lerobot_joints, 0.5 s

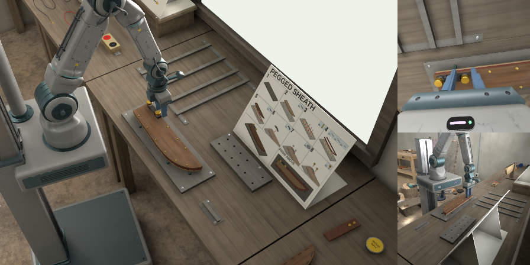R joints -8 29 1 134 -3 15 2, 417 59 867, 3 0 -100, 17 -99 0, 34. Torso joints 553. Base. Camera 105 -1191 2190, 23 62 -75, 93 -35 -1
{"j1.pos": -8.2, "j2.pos": 29.3, "j3.pos": 1.3, "j4.pos": 134.3, "j5.pos": -2.8, "j6.pos": 14.8, "j7.pos": 2.3, "grip.pos": 31, "t1.pos": 553.0, "forward.pos": 0.0, "left.pos": 0.0, "turn_left.pos": 0.0}

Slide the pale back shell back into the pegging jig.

{"j1.pos": 4.1, "j2.pos": 30.4, "j3.pos": 14.8, "j4.pos": 135.0, "j5.pos": -27.3, "j6.pos": 17.2, "j7.pos": -37.9, "grip.pos": 30, "t1.pos": 552.5, "forward.pos": -0.1, "left.pos": 0.0, "turn_left.pos": 0.1}
